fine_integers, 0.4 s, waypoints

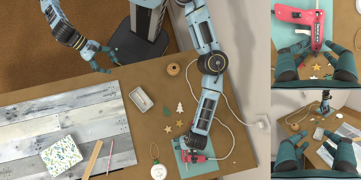R 419 109 259, 0 85 -53, 100 0 0, 40, tips 19 -28 131, 19 28 131, -19 28 131, -19 -28 131. L 524 583 41, 11 9 -99, 62 -79 0, 46, tips 19 31 131, 19 -31 131, -19 -31 131, -19 31 131. Camera 572 329 1085, -14 -9 -99, -52 85 0
41903,10856,25931,-16049,-16129,-8938,3977,1857,-2822,13090,1857,2775,13134,-1857,2802,13123,-1857,-2826,13139,52358,58296,4087,-29198,-10055,-2046,4634,1867,3141,13070,1857,-3113,13061,-1857,-3091,13063,-1857,3116,13089

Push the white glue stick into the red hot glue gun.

41887,10857,25938,-16050,-16129,-8941,4002,1857,-2827,13087,1857,2764,13119,-1857,2812,13117,-1857,-2834,13132,50876,57277,10726,-27921,-9644,-5691,4656,1867,3200,13087,1857,-3186,13063,-1857,-3111,13061,-1857,3141,13089
